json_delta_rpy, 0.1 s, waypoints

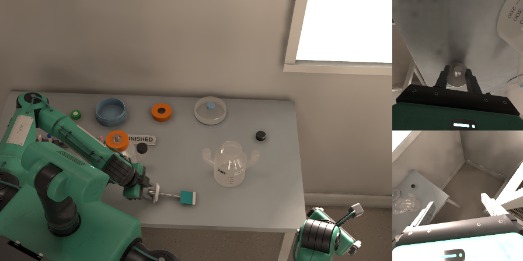R 382 -597 391, 67 -14 -73, -31 -94 -11, 110. L 436 14 48, 37 -26 -89, 89 36 26, 38. Base. Camera -417 -600 1641, 56 29 -77, 47 -88 1

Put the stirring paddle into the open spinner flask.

{"right": {"position": {"x": 0.2, "y": -0.4, "z": -0.3}, "rotation": {"roll": -0.1, "pitch": -0.1, "yaw": 0.0}}, "left": {"position": {"x": 2.9, "y": -1.8, "z": -6.8}, "rotation": {"roll": -0.3, "pitch": -0.1, "yaw": -0.3}}, "base": {"forward": 0.5, "left": 0.6, "turn_left": 0.0}}
